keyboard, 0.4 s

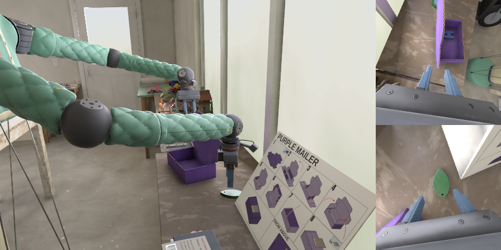R 138 495 915, -1 100 0, -8 0 -100, 71. L 0 343 1313, 9 87 -49, -98 -1 -19, 31. Base. Camera 560, -1 29 96, 100 4 0

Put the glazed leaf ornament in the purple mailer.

R> d10 f12 s10 z3
